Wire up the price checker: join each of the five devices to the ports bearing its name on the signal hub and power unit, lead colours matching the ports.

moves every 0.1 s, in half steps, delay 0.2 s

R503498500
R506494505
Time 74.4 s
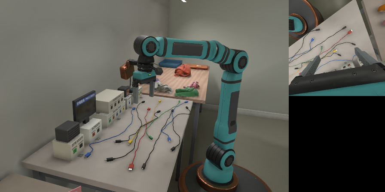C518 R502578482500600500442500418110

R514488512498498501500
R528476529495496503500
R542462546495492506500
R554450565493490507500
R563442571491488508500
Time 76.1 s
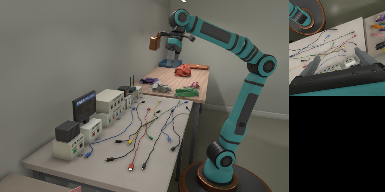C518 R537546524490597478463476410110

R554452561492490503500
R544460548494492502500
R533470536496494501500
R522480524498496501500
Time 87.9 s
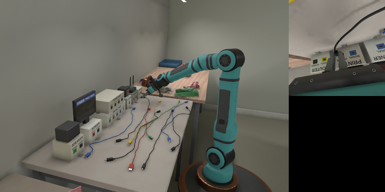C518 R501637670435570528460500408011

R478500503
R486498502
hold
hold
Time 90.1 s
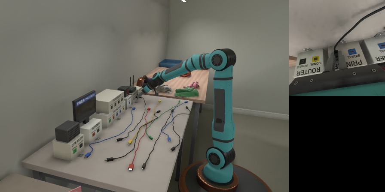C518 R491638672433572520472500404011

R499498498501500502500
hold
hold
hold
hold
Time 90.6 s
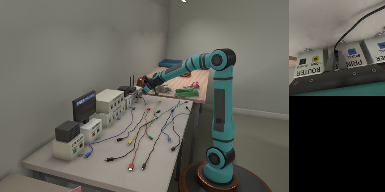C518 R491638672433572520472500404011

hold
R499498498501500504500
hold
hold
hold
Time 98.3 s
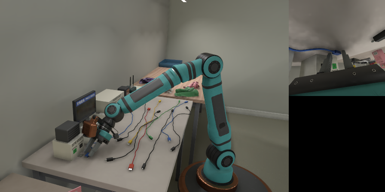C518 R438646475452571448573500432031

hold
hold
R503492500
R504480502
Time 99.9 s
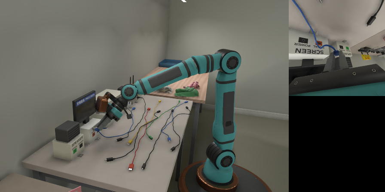C518 R448624500437570466547500412015

R552514624501528498500
R551514624503530499500
R552514622503530499500
R552512624502530501500
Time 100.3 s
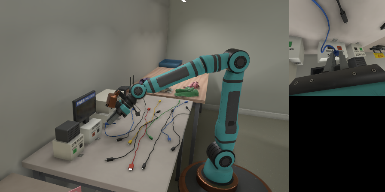C518 R457626522433570477531499405015

R553512625500528500500
R552512625500528500500
R553512624502528498500
R551512625502530500500
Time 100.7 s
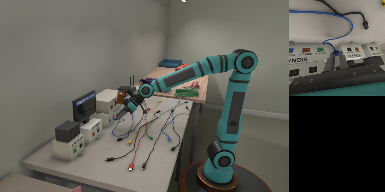C518 R466628544430570489514499401015

R552514627502530500500
R552514626502530500500
R549514625502530498500
R545516624502530498500
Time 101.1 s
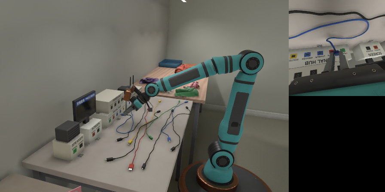C518 R474631566429570502497499400015

R525522612500530500500
R497530591500528500500
R472530564502524500500
R456526541502516500500
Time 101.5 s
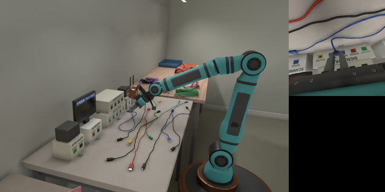C518 R481634586430570514479499402015

R456514522
R468506512500504500500
R481500506
hold
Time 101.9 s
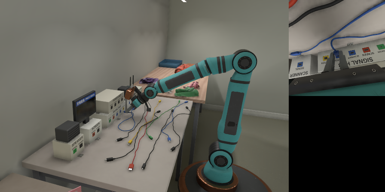C518 R474639594432571521470500405015

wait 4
R499498498
R497500499
R495500497
R494500500
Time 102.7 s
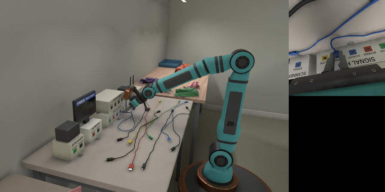C518 R472639594433571521470500405015

R490498503
R489496504
R489496504
R489498504
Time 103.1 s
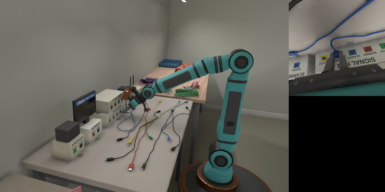C518 R470639594433571521470500405015

R487498504
R483498506
R483498505
R479498507
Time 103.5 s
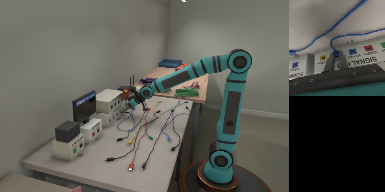C518 R469639595433571521470500405015

R483498505
R481498506
hold
R500498500501500502500
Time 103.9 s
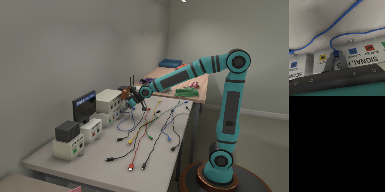C518 R468639595434572521470500405015

R500498500501500504500
hold
hold
hold
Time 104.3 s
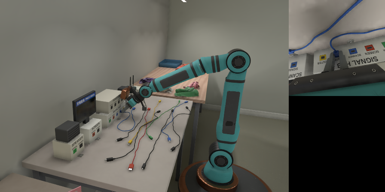C518 R468639595434572521470500405015

hold
R499498498501500504500
R501498497
hold
hold
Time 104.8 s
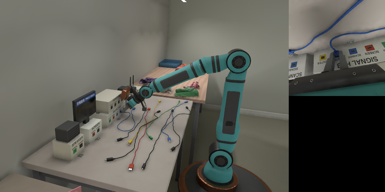C518 R468639595433571521470500405015

R504498499500500500510
R504498499500500500508
hold
R502496499
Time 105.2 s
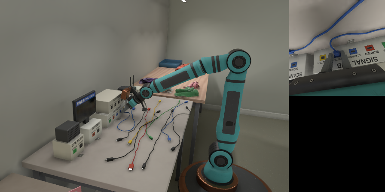C518 R468639595433571521470500405024

R502494499
R510486497501502502500
R519478494501504502500
R532466490500514500500
R541458489500526500500
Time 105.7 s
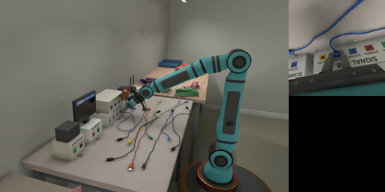C518 R468639595433571522470500405023

R542458492500536500500
R542462496500542500500
R536472505500546500500
R530478513500546500500
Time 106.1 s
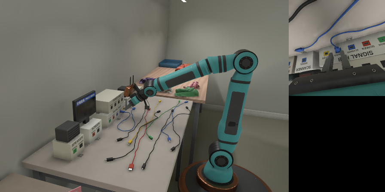C518 R474632593436571530458500409023

R525486524500546500500
R523490530500546500500
R520494538500546500500
R517496542501546501500
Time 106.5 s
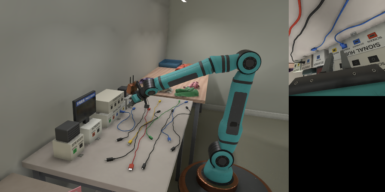C518 R480629595447571546435500424023

R517500547500546500500
R517502548500546500500
R516502549500546500500
R515500547500546500500
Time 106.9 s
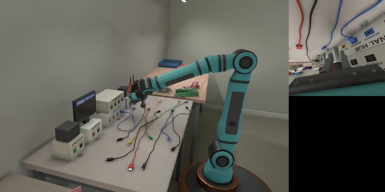C518 R483628602461571559416499446023

R515502544500542500500
R511500538502536501500
R510500528503526499500
R508498518500518498500
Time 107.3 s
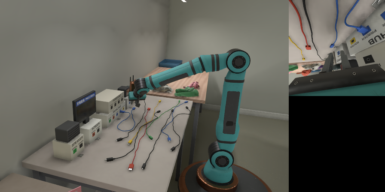C518 R485629611479571567404499471023

hold
hold
hold
R502498500
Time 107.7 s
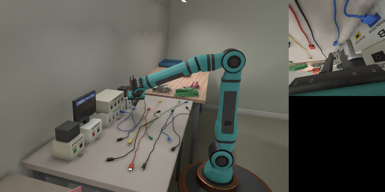C518 R486629615488571569401500483023

hold
R501502504500500500509
R500506514
R499518530
R497530552502498502500
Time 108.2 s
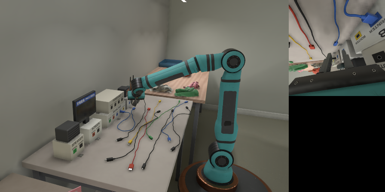C518 R486629615488571570401500483032

R497542566
R496550568
R496552556
R498550536
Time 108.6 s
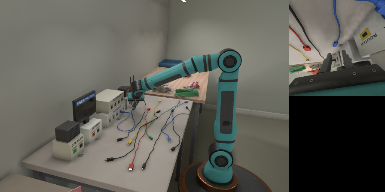C518 R486636624487571570402499483032

R501542518
R501532508
R501518504
R502508500
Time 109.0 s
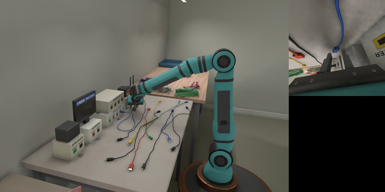C518 R485645631487570570402499483032

hold
hold
R502496500
hold
R502496500500500500468
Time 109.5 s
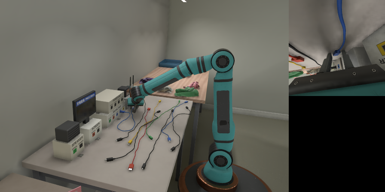C518 R485646631487570570402499483032

hold
hold
hold
R502494500500498500500
R502482498
